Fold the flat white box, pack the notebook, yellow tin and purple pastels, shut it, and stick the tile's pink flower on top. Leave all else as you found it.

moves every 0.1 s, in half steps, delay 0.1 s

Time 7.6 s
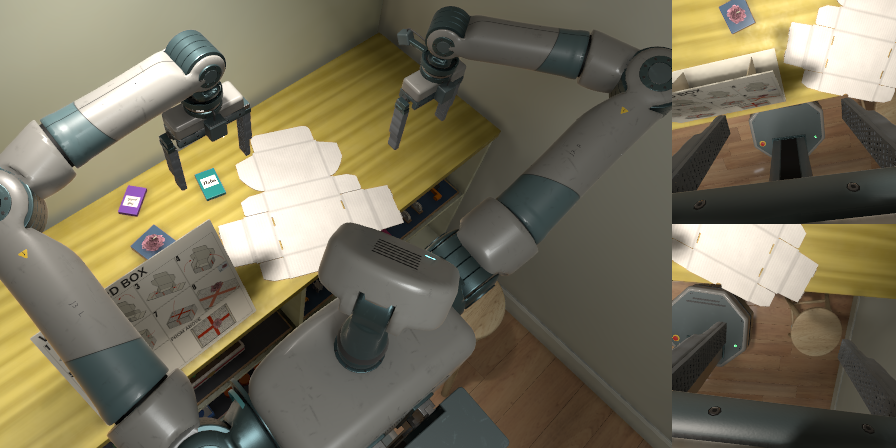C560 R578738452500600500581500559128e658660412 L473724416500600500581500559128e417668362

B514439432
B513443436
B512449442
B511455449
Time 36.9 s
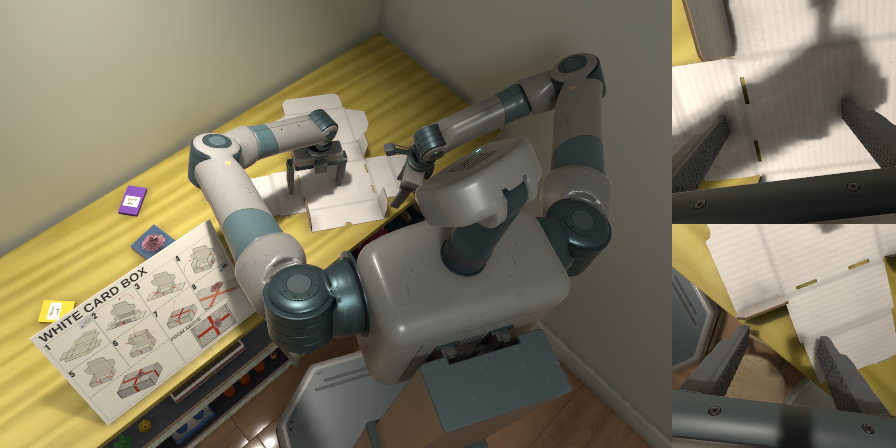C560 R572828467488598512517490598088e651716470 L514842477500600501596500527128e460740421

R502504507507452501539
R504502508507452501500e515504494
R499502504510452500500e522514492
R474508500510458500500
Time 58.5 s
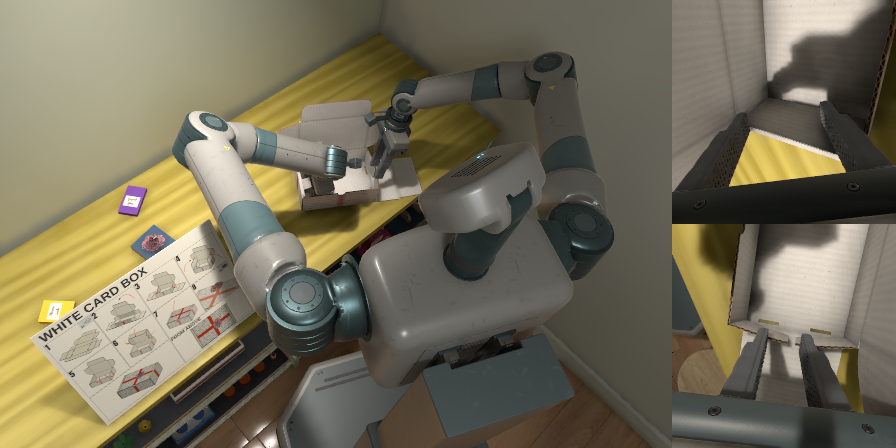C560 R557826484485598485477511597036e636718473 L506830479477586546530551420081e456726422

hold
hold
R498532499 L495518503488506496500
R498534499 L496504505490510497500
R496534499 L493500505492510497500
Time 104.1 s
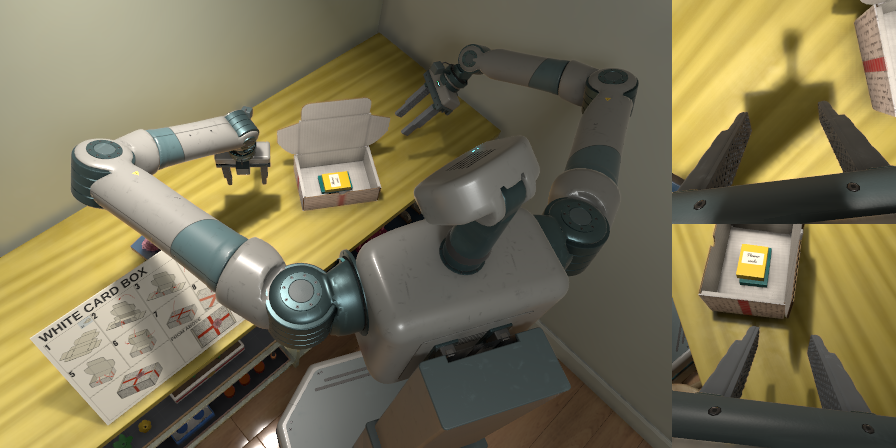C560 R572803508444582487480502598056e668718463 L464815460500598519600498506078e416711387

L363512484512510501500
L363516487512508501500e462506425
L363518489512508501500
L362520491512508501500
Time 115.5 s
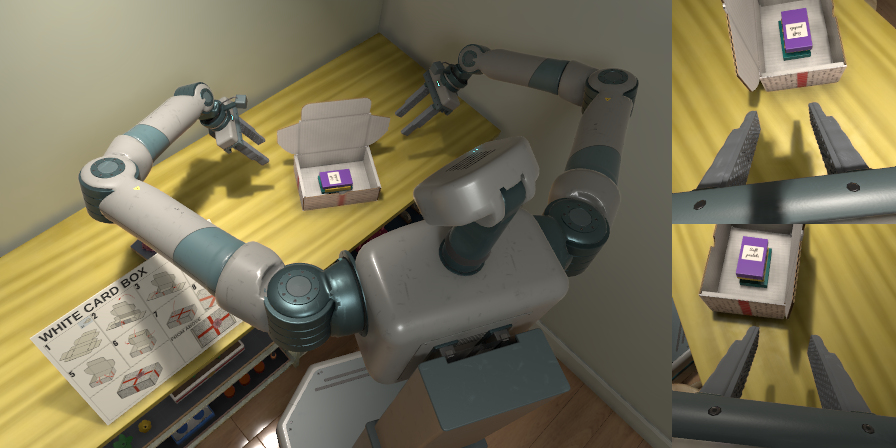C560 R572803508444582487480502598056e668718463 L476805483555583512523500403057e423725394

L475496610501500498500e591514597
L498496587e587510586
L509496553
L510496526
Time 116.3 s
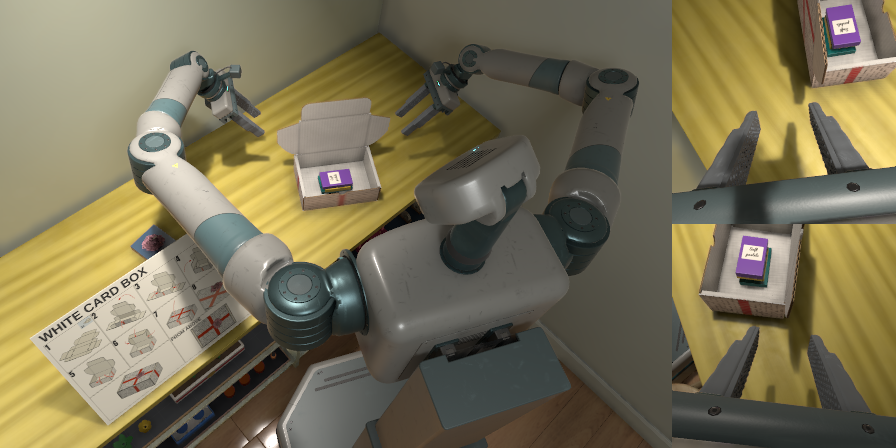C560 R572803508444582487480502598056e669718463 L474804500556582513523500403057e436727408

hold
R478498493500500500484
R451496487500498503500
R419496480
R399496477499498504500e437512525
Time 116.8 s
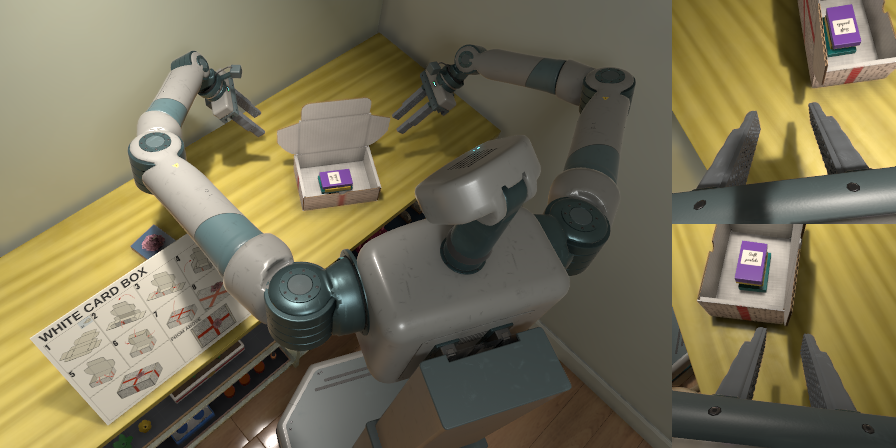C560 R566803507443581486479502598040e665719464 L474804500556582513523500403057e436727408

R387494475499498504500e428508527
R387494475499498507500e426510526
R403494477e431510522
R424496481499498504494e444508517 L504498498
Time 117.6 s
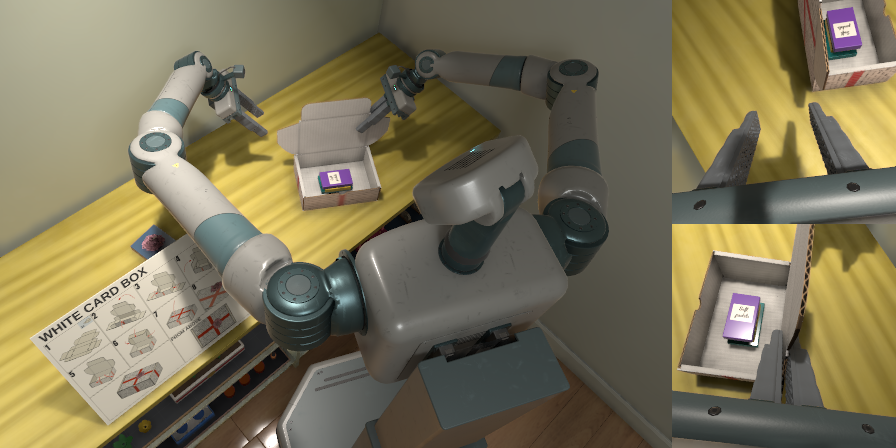C560 R541803502440579485477502597002e650720470 L478805501556582512523499403057e438728410

L552498495
R497506495500500500500 L541500484
L528500464e480494484
L524500447
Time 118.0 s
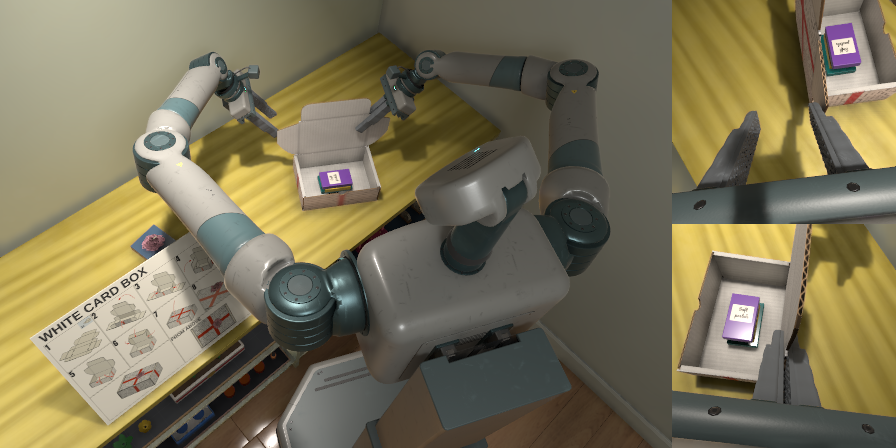C560 R541803502440579485477502597002e649720470 L486805499556582512523499403057e437728409

L534500438499500494500
R497506498 L551506438501500488500
L574510454502500484500
L590514476504500482500e507532498
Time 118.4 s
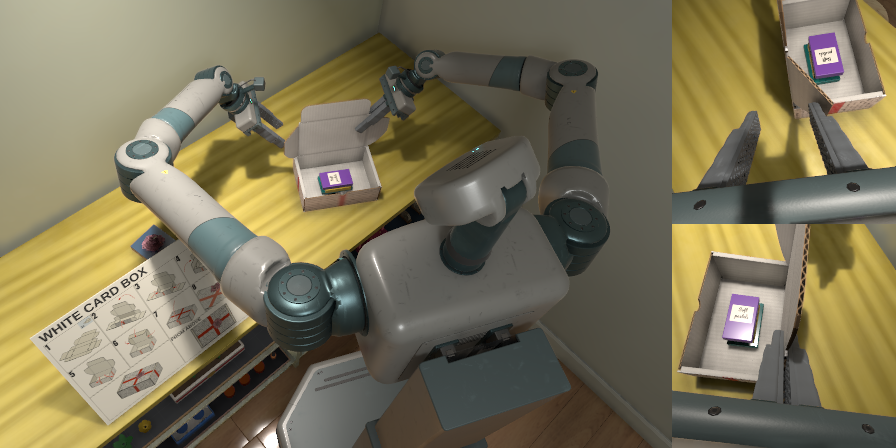C560 R541803502441579484476501597002e649721470 L493805490559579513523499403056e430728402

L593516504504500482500
L586516530504500482500
L564516548504500482500
L542512553504500485494
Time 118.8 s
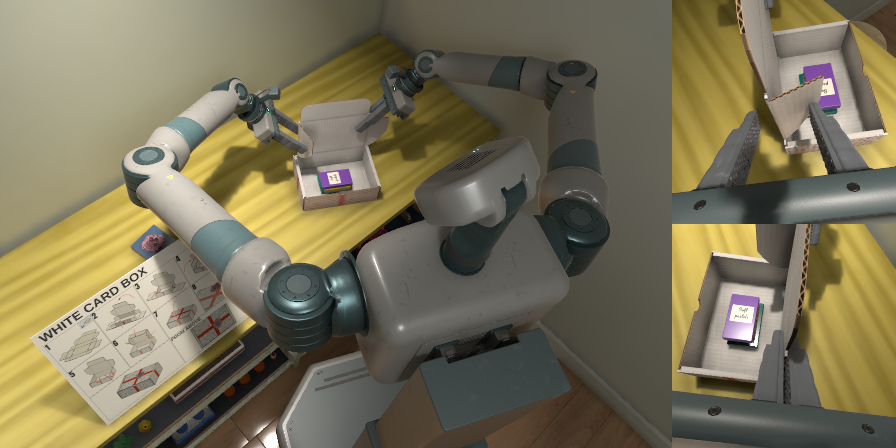C560 R541803502441579484477502597002e649721470 L507808493567573514523498403057e436734406

L524510531503500490500
L515504504502498494467
L509500482
L507498478501498498482
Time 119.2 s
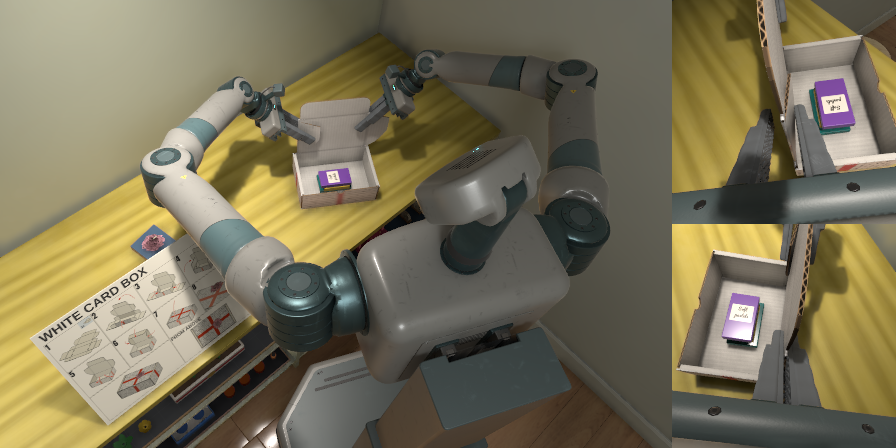C560 R541803502440579485478502598002e649720470 L510809496570570515523498403024e439738407

L506498482
L505500494
hold
L504500498500498500497
hold
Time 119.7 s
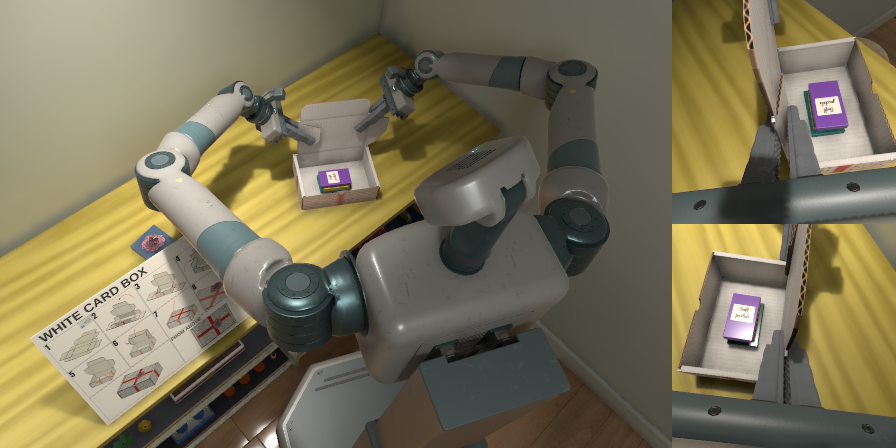C560 R541803502440579485477501597002e649721470 L511809494571569515522498402009e438738406

hold
R508502499501500493528
R519498505501498488537
R548494517
R576492529502500494510
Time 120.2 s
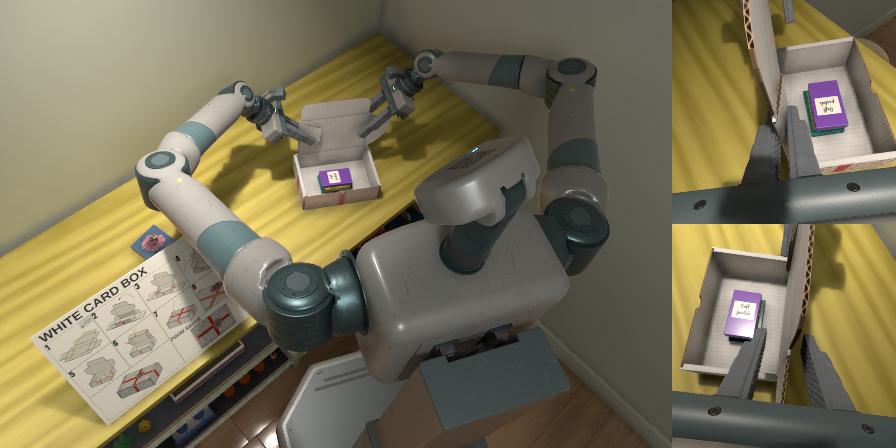C560 R543804503444581485476502597039e649719470 L511809494571569515522498403009e438738406

R607496538e554504484
R618498547500500500506e552506482
R605500564
R572500577
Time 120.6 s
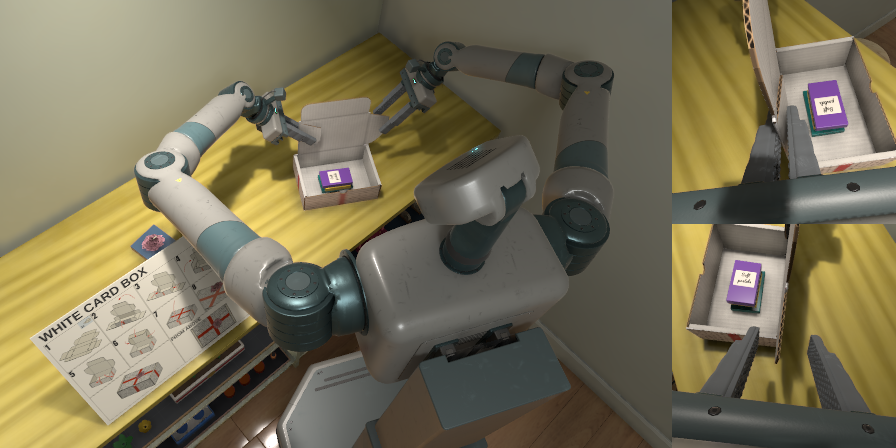C560 R561803511445582485477502597056e658719467 L511809494571569515523498403008e438739406

R519500566
R473498540
R458498505
R463498479
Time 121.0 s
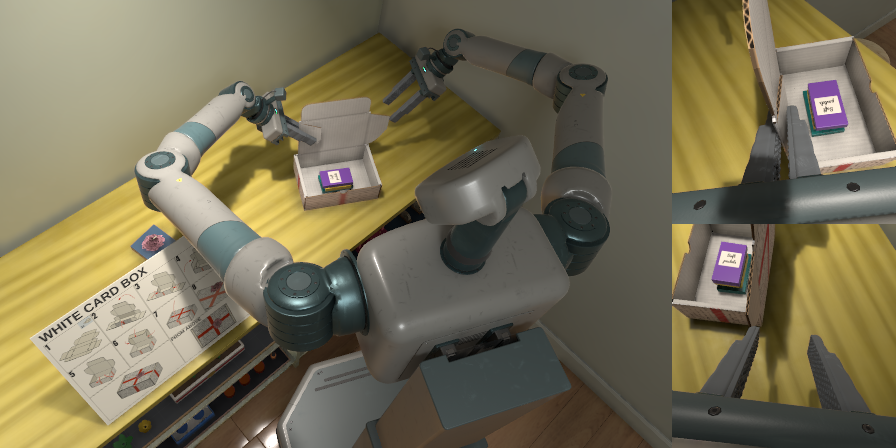C560 R561804520444582484476502597056e653722468 L511809494571569515523498403008e438738406

R486498456 L500500497502500501500
R500496439e533486490
R496496428e533482490 Le507496508
R481496424
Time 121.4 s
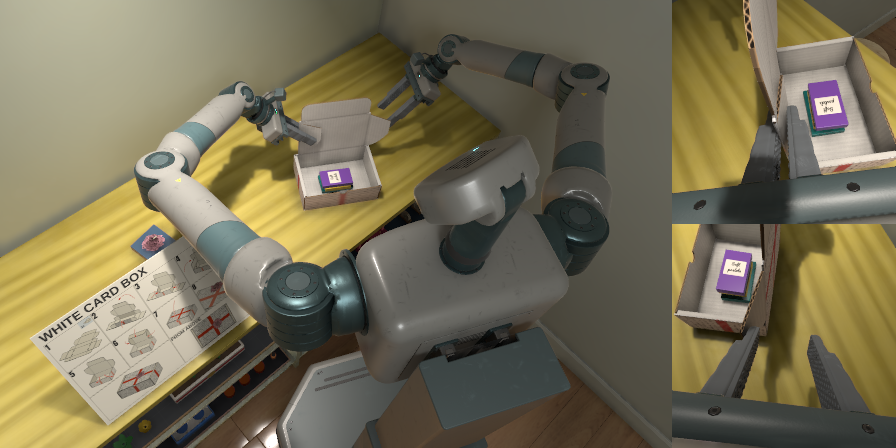C560 R560804512445582486477502597055e657720467 L511809494571569515522498402009e438738406

R452496429
R430496440
R414498460
R414500480500500500495e429502523
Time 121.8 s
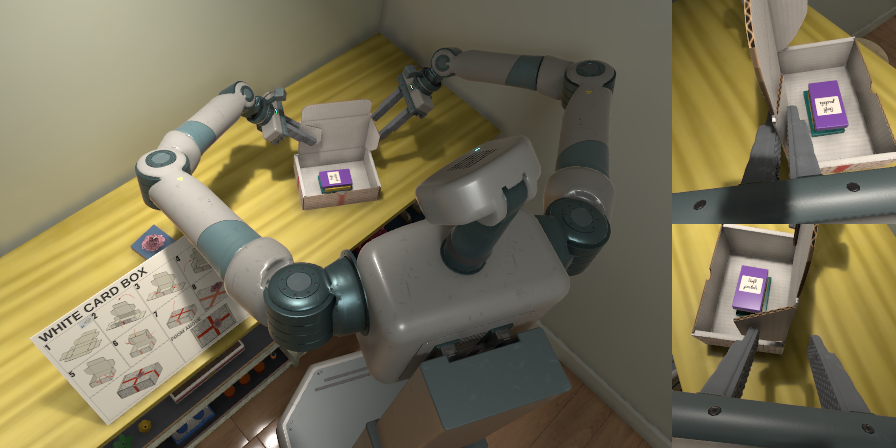C560 R551803502445582485477502597056e655718468 L511809494571569515522498402009e438738406

R426504498
R445504505500500500478
R469498501
R487488494500502500481
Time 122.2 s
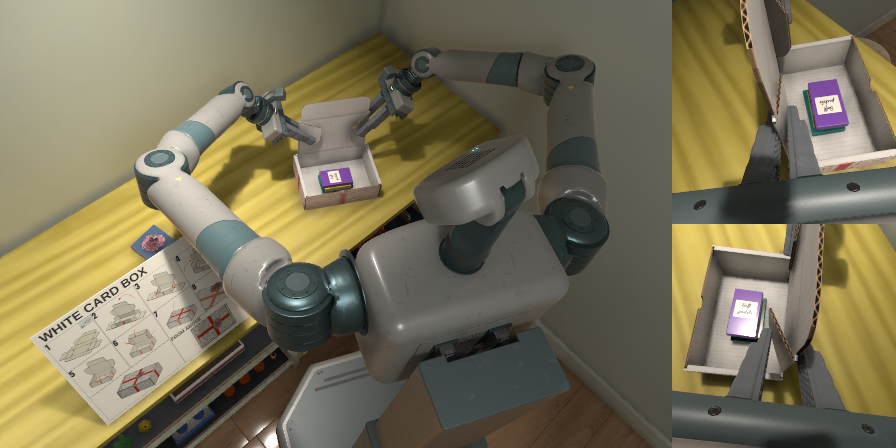C560 R540804502445582485476502597028e646718471 L511809494570569515523499403008e438737406

R498460493503502490500
R499432494506500479500
R498412499508498473500e457408512 Le508502506
R496414499507498472509e454410510
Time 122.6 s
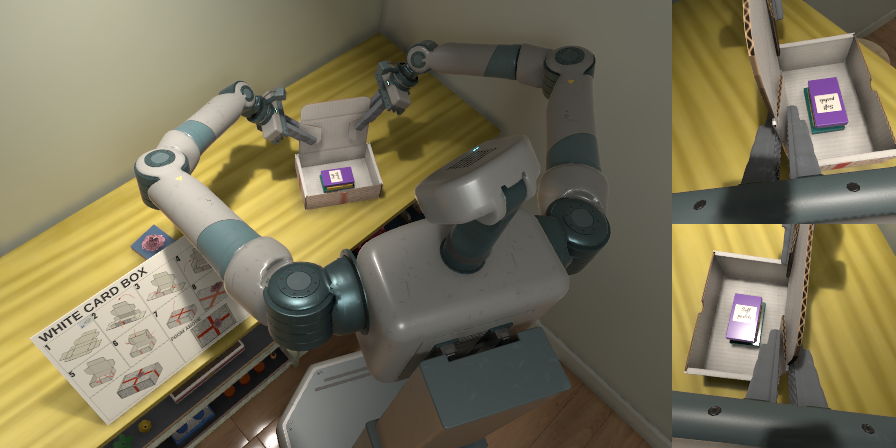C560 R540796501452587487476501597009e643709472 L511809494571569515522499402009e438737406

R496418502505500474500e451420507
R496422502504500475509e448428505
R493426505504500475500e442434503
R488424509506500477511e435438502
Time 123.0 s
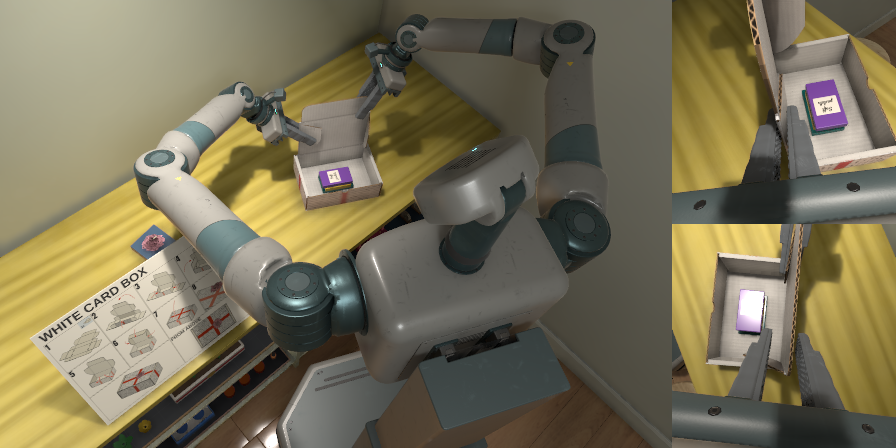C560 R539783502465593490477502597027e636696473 L511810494571569515523498403008e438737406

R481424511506500477500e430438498
R478428516507498475511
R467446542506498469500
R452468567508498463507
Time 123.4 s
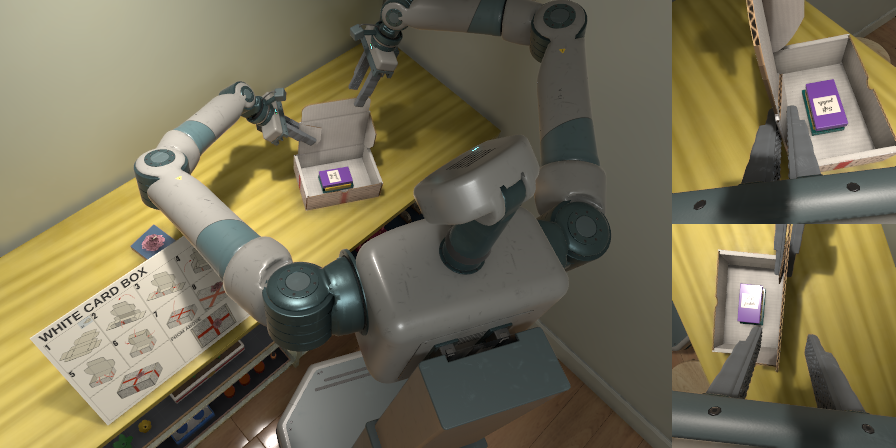C560 R536772506479598493477501597049e624686472 L511810494570569515523498403008e438737406

R447510560504498462500
R451548527498498463500e324546484
R465560477485498470500
R478548437475500480500
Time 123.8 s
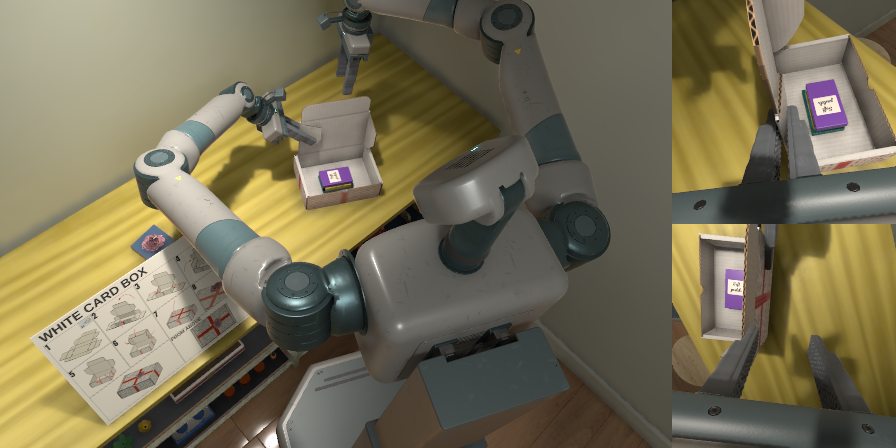C560 R527776512500600492476508597056e597690471 L511810494571569515523498403008e438737406

R493538418466500486500
R503544416462500490500
R506560428461500492500
R505574445462500493500 L502496504498498499504
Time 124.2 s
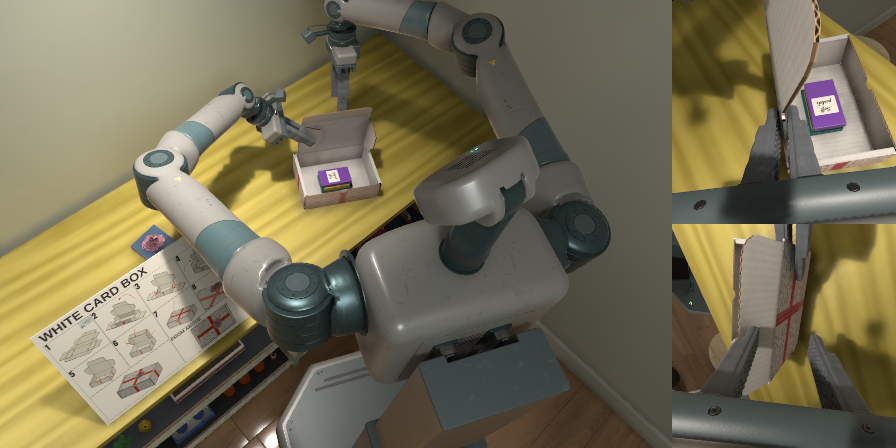C560 R527783500507596472477529593056e589699470 L511810493570570515522499402009e437737406

R504572460469500494500
R503562467478502496487
R503540474488502499500
hold
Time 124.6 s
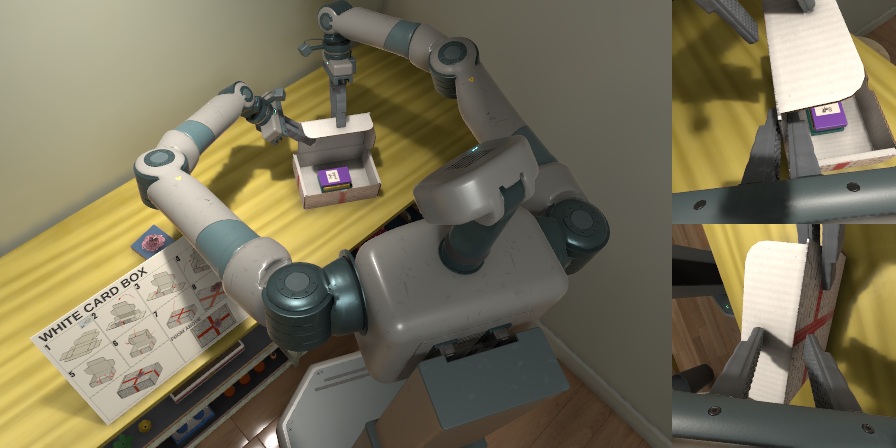C560 R527792495511590458479544587044e582712467 L511810494570570515522498402009e438737406

hold
hold
hold
R505506497503498502500 L498496503507494501528
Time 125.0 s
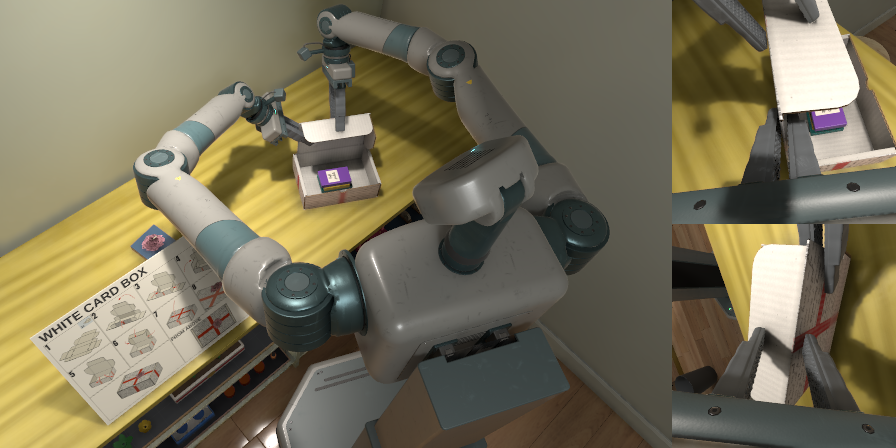C560 R527793494511590457479544587044e582712467 L511810494570570515522499402009e438737406

R505506497506496502500 L488494503512490501540
R505506497508494503497 L473496492512490501531
R508504496510494503500e515486507 L457496477
R509508492519496505500e539466515 L433498465
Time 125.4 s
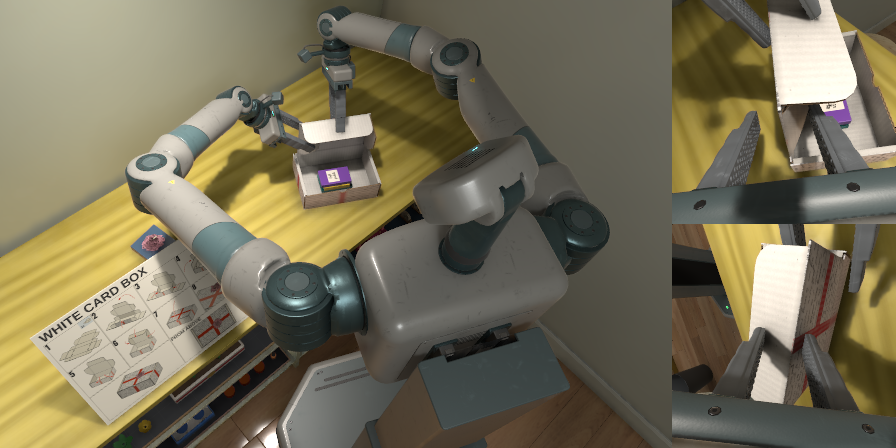C560 R527794494511591460476541588043e585711468 L507809493569569522526504404057e433737402

R510510487531498506494 L408498461
R513514477538500510500 L390498462
R513514470543500511497 L386498467e467500458
R514516466546500513500 L415498476
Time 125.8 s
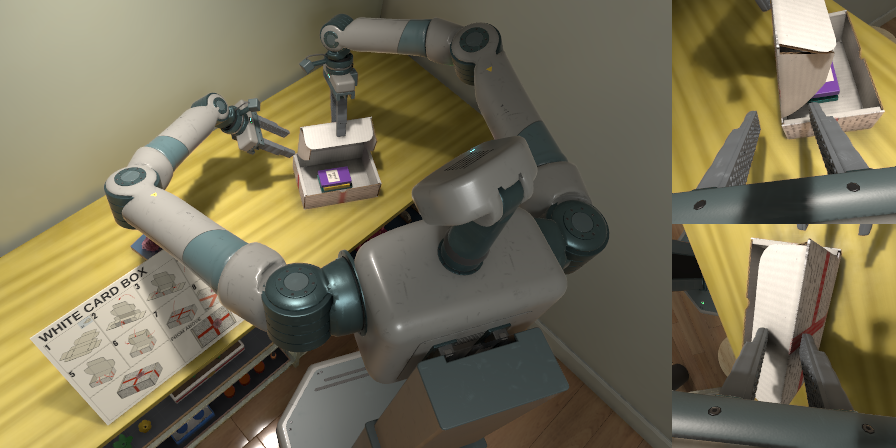C560 R528795491507597478474523594036e596700471 L490809487569569522527505404057e425737393

R516518464546500513497
R515522461544500515500
R518526461543498513500
R518532461541498512500e516480500 L502498501500500503500
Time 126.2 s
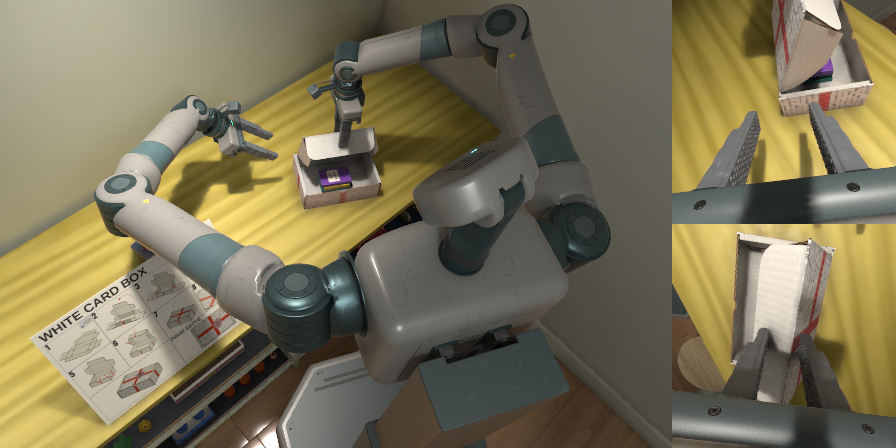C560 R530798485500600504474496596035e604689472 L484809486569569522527504404057e424737391

R517536460543498511500e510508503
R515540458541500512500e509538507
R514542460544500512500e505558509
R513542464543500513500
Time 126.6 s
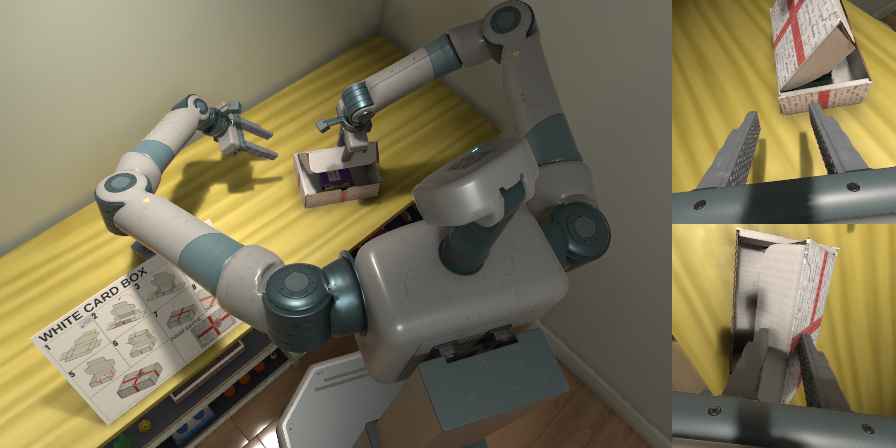C560 R532804479493596528474471592034e606691472 L484809486568569522526505404057e424736391

R512542469543500513500
R507530478531500509500
R504516485518500506500
hold
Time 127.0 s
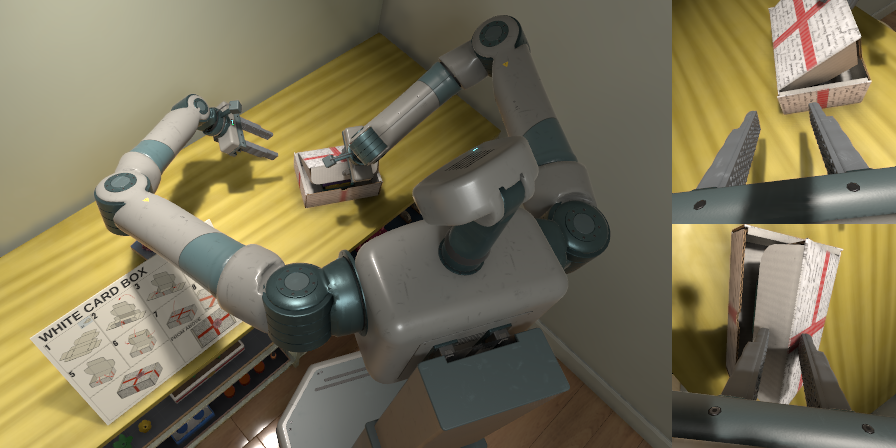C560 R533809475488588546477452585034e603700473 L484809486568569522527505404057e423736391

hold
hold
hold
hold
hold
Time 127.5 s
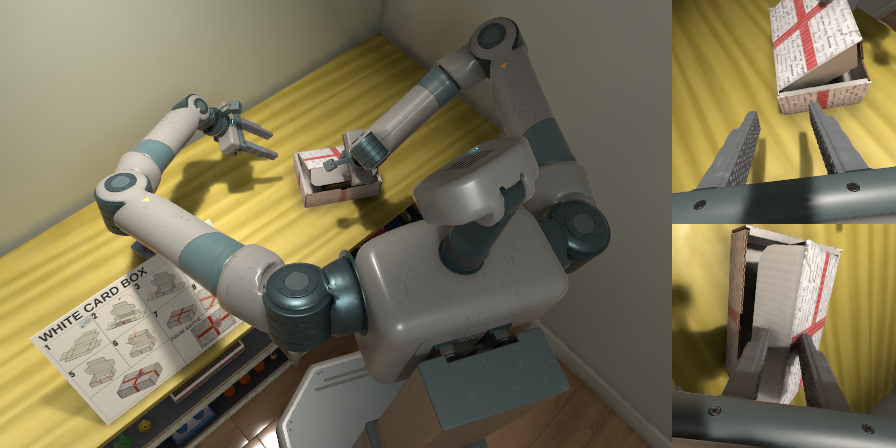C560 R533809474487587547477452584034e603700473 L484809486568569522527505404057e423736391

L506498499
hold
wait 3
R507512498513498503500e502540501 L482502481496494505500
R511520493523498506500e506570502 L457508461491488511500
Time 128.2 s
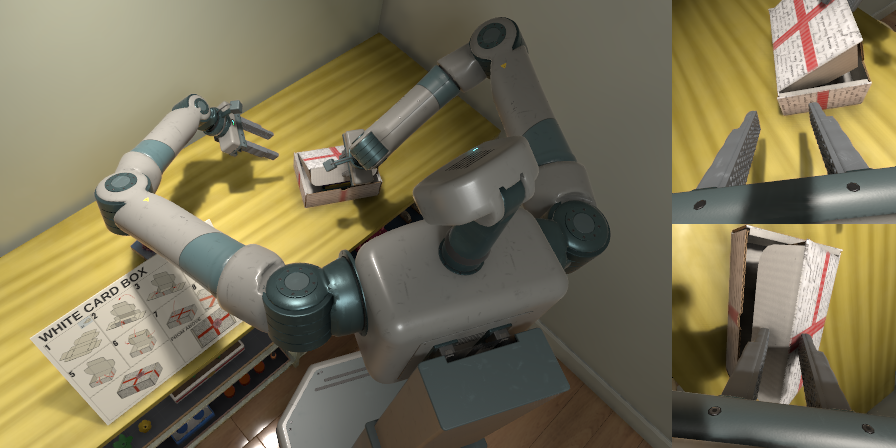C560 R533809474487587547477451584034e603701473 L485809486568570522527505404057e423736391

R511530489528498507500e502582501 L425512436485482519500
R510528487521500506500 L409514421481478524500
R507524488504500501500 L398516410479474527500
R507520488487500497500 L393518406478472528519e452446432
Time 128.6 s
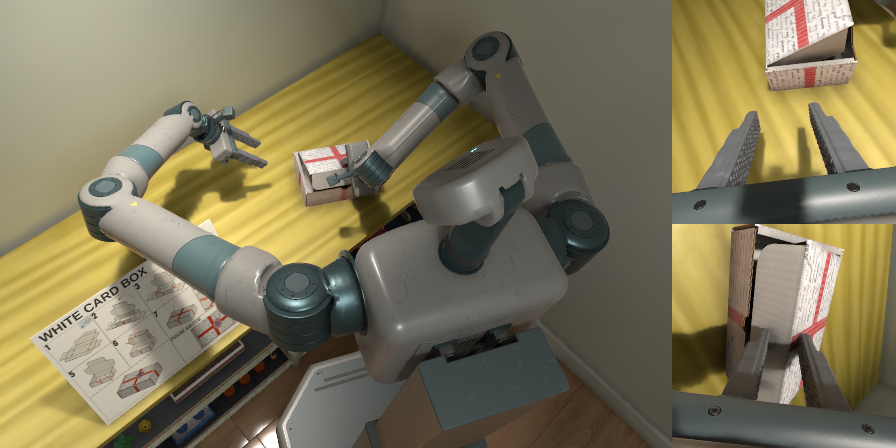C560 R534814473484580557478440577034e603712473 L473812476559578523536500407057e415729381

R506516489471500492497 L392518405478472528500e458446437
R507512491460500489503 L392516405478474528500
R507514488456500488500 L392516405478474528500
R505518484453500489509 L391516402478474528500
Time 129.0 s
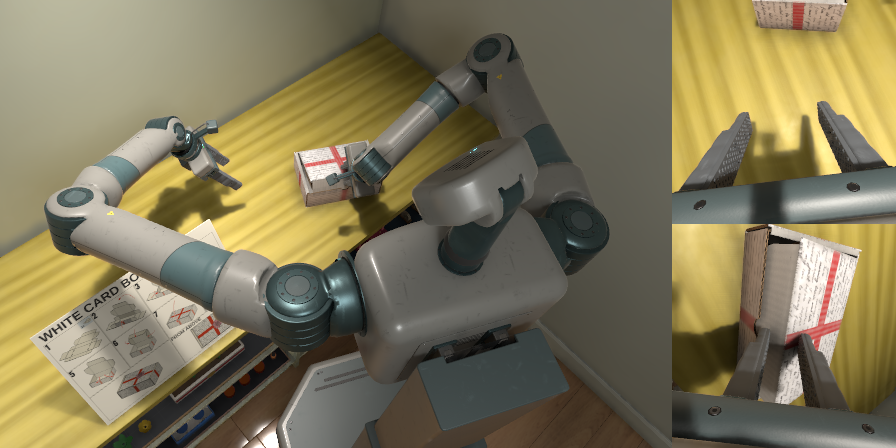C560 R535817472488589544475454585036e606709473 L454815461542588521551496414076e408721369

R505524481453500489500 L390516401478472528500e476466446
R503526480453500489500 L390514401478472528500
R504528482454500487500 L391514402477472530500
R504528488457500489500e496518499 L391514402477474530500
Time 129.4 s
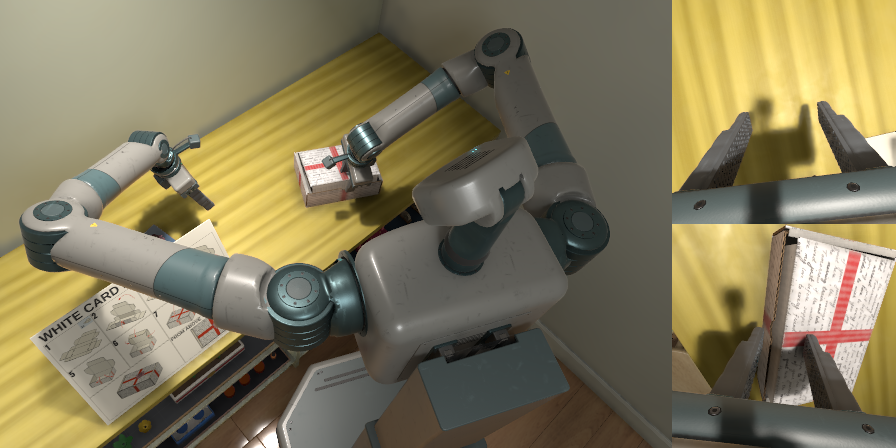C560 R536821469495598520473480594046e608708474 L436818445524596515565495424076e404715358

R503524492468500492500 L393512403478474528500
R501518496478500496500 L398512407479474527500
L413508419481478524500e494490472
R501506498496500499500 L431506436485482519500e497492485
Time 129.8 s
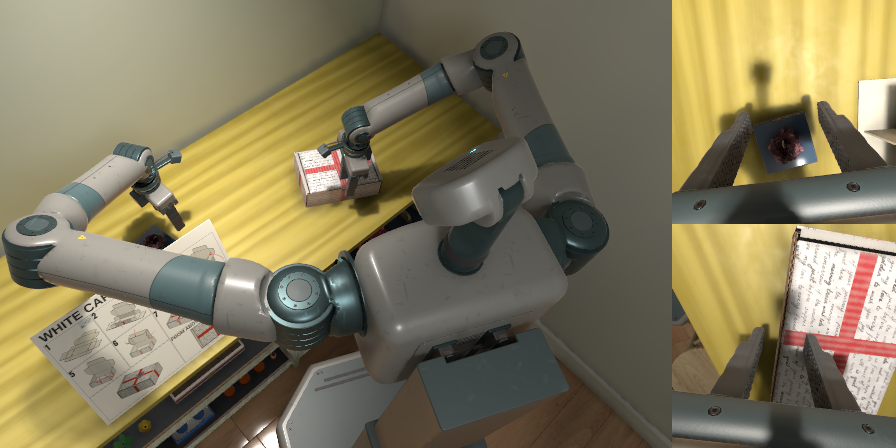C560 R536825468500600501473499596045e607711474 L418820429507600505576498435076e402713350

L458502459490490513500
hold
hold
hold
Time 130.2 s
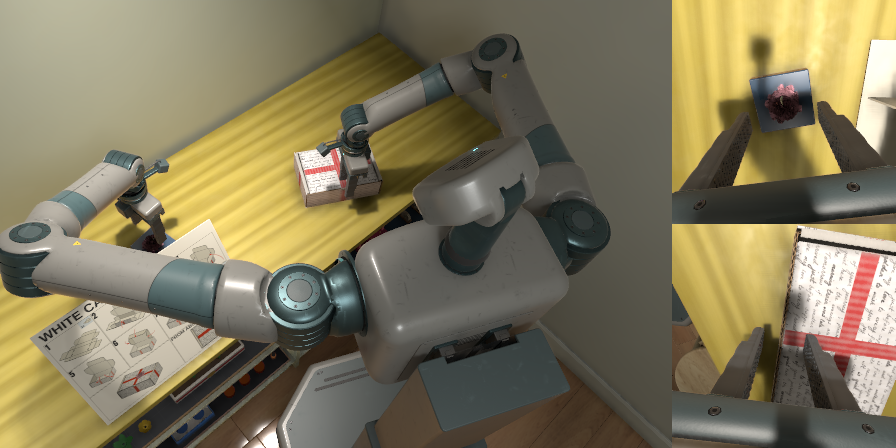C560 R536825468500600500473500596045e607711473 L411821423501600500580500440076e401712349

hold
L503498500
R502498497 L503500500
R507478488 L501510498
R516456477 L500522497
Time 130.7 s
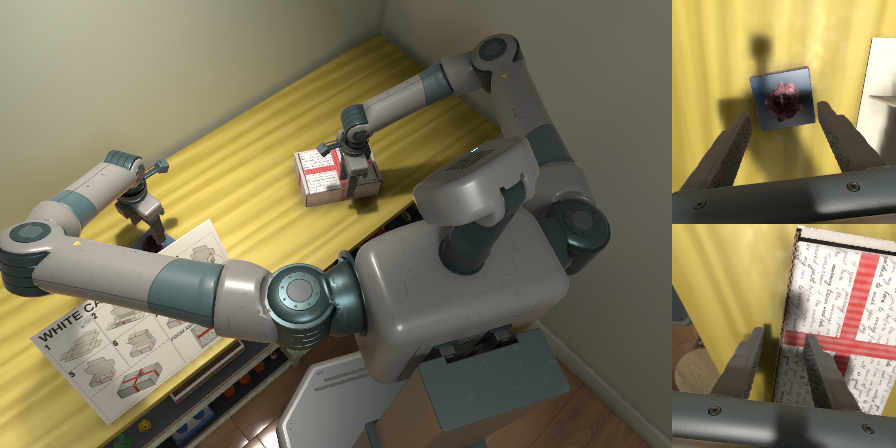C560 R536825468500600500473500596045e607711473 L411822423500600500580500440076e401712349

R548438469498500503500 L501532496
R581436465497498508500 L502536494
R612446468497498510500e630460503 L502540494
R626458472496498512511e643466496 L502542497e506518522
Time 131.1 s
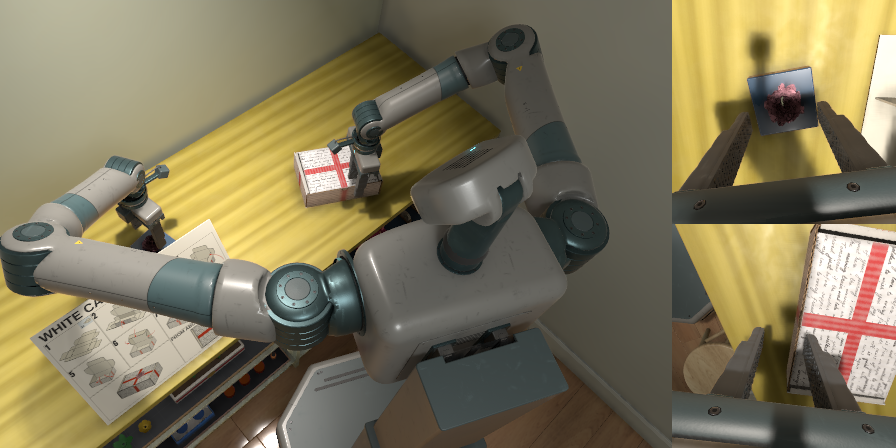C560 R546815463497600500472499596045e620703474 L410828422501600500580499440076e402715350

R632468474496498512500e654474486 L501540498
R631470476494498513500e662482475 L501536498502500501500
R633472477494496513500e679506460 L501530498
R633470477494498513500e683514445 L502524497502500501497
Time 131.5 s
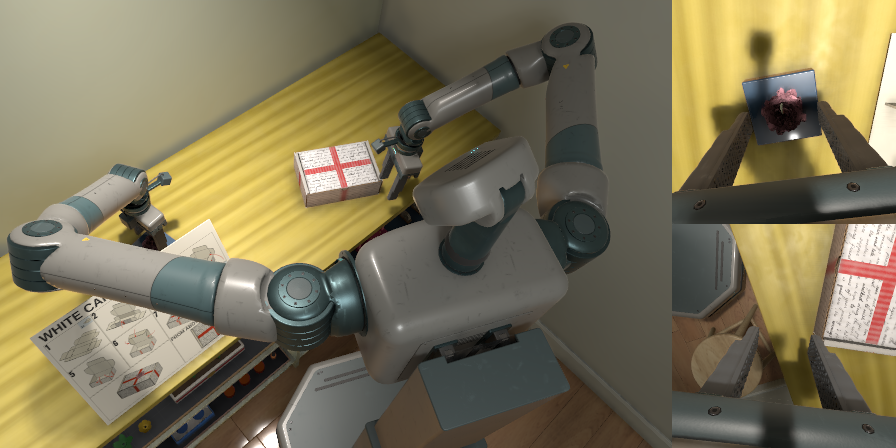C560 R567810459489599497471499596056e647700471 L410835422500600500580500440076e402717353

R631470476496498512500 L503516500502500501496
R627472478496498512500e669512421 L503510500500500500497
R607476480495498509500e636506427
R584482484497498508500e610508434 L501502498500500500497
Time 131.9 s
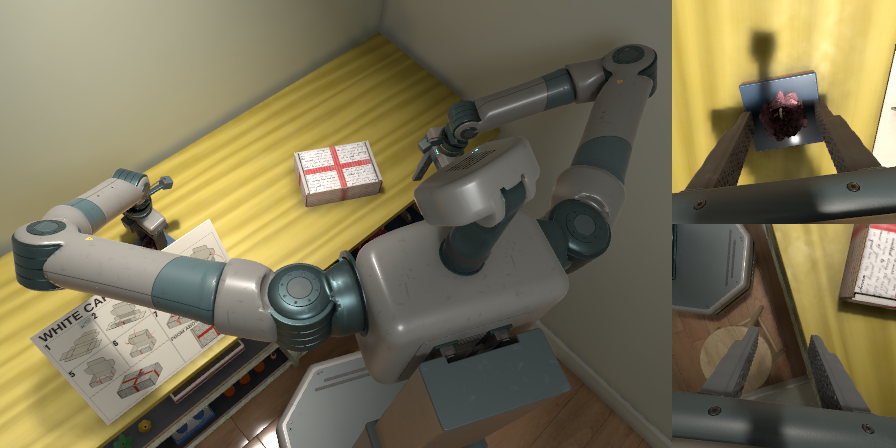C560 R588805455482598495469499595056e677702459 L411837422500600500580500440070e403719354

R551488490
L500502497500500500497
hold
L498498499500500500497
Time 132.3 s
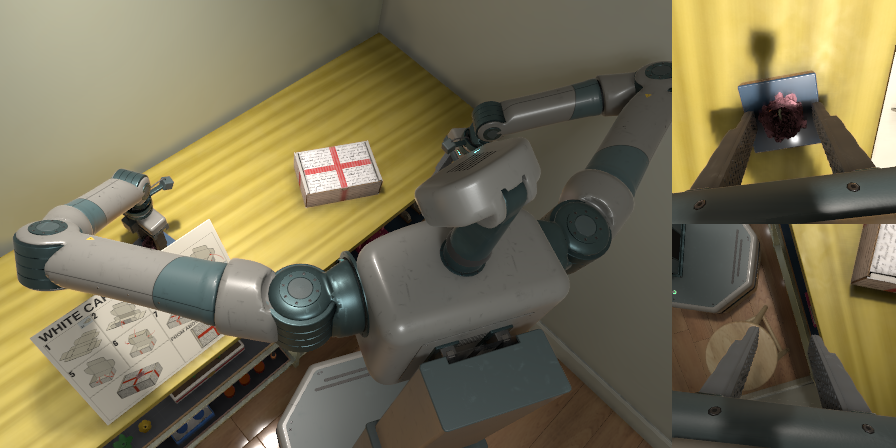C560 R594804454480598494469500595056e685702453 L411837422500600500580500440064e403719354

L501498498
L501498498500500500497
hold
L501498498500500500497
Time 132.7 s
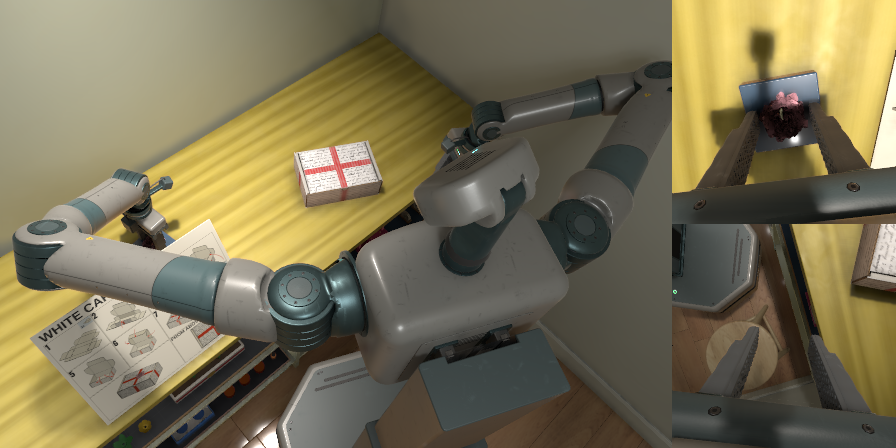C560 R594804454480598494469500595056e685702453 L410837422500600500580500440058e403719354

R503498500
L501498498500500500497
hold
L502498497500500500497
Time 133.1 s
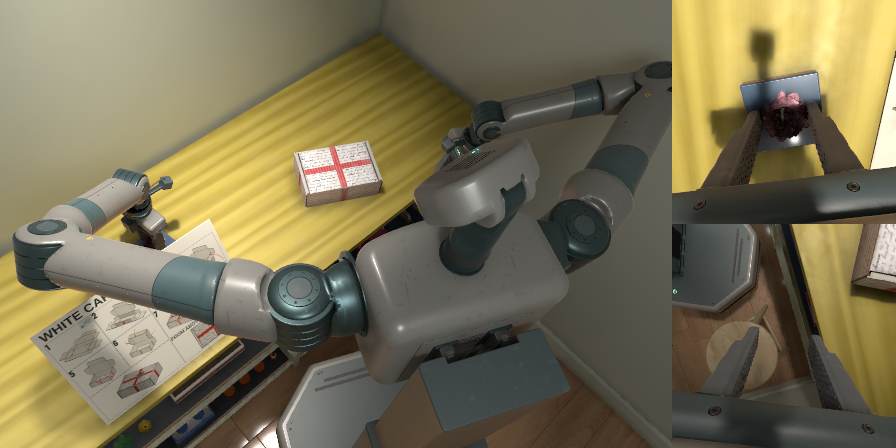C560 R594804454480598494469500595056e685702453 L410837422500600500580500440052e403719354

hold
hold
L501498498
L501498498502500501497
L501496498502500501496
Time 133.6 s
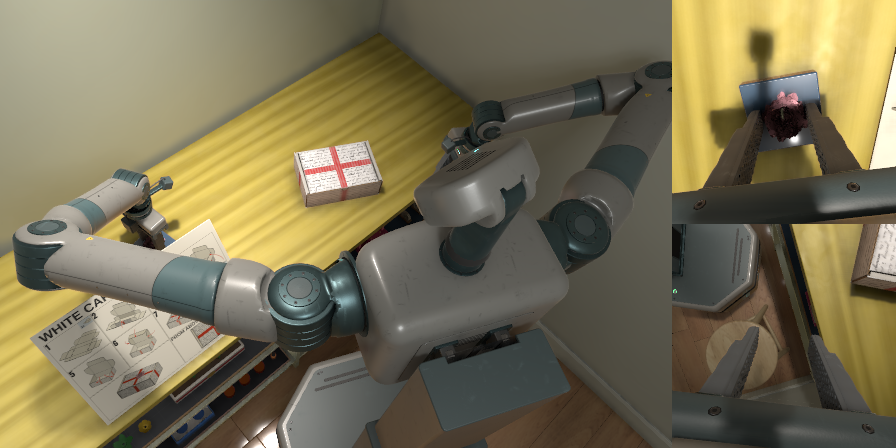C560 R594804455480598494469500595056e685702453 L411837422500600500580500440049e403719354

L501482498500500500508
L501464498500500500508
L506434502
L518410506500500500508
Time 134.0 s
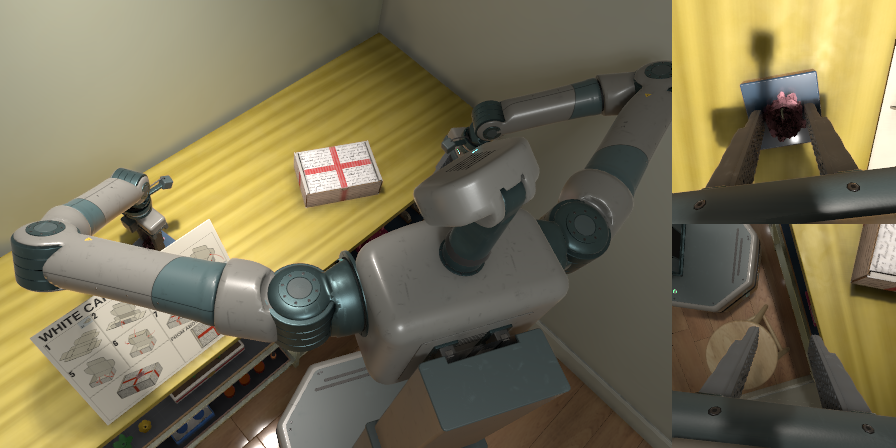C560 R594804455481598494469500595056e685702453 L410834422500600500580500440046e402717352

L548412523
L583434540e508478542
L614464556497500500508e518488578
R503500500 L627482564e526498597
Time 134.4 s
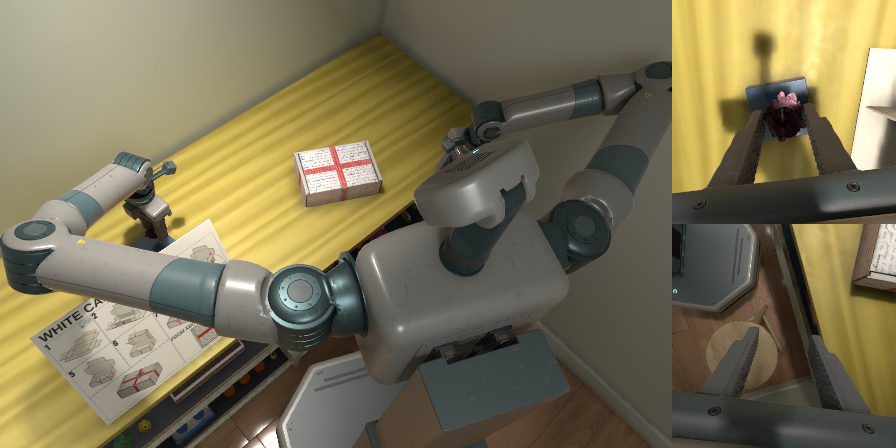C560 R594804454481598494469500595056e685702453 L419822426500600501580500440045e403713355

L633492564e532504604
L633494564501500498508e537506602
L633494564e542506605
L631494563
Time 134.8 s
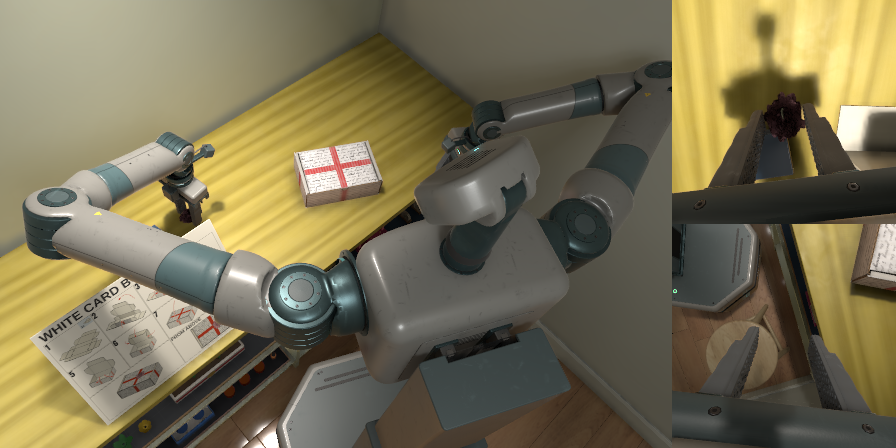C560 R595804455481598494469500595056e685702453 L440820437500600500580500440044e408713372

L633494564
L633494564500500500508
L633494564e572508612
L632494565
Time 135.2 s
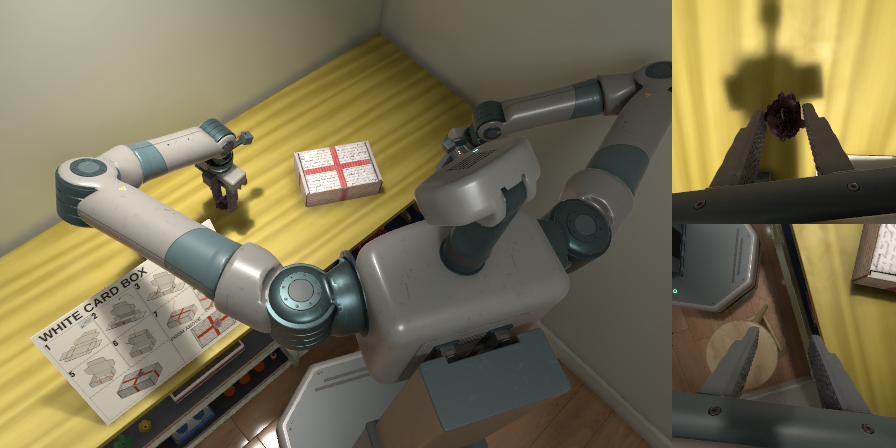C560 R595804454480598494469500595056e685702453 L462820448500600500580500440043e418715389

L630494564
L631494563501500498508
L631494563
L630494564e600510593
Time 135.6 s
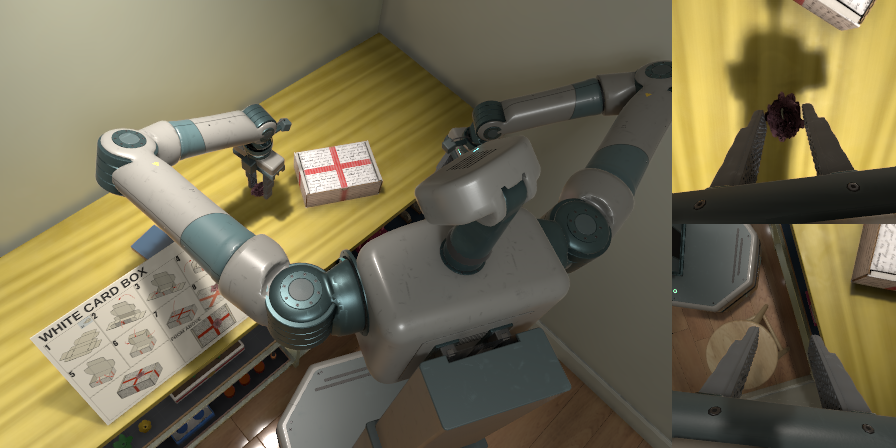C560 R595804455480598494469500595056e685702453 L483819459500600500580500440042e431717405

L630494564502500501500e604512587
L630494564e613508586
L631494563
L630494564501500498508
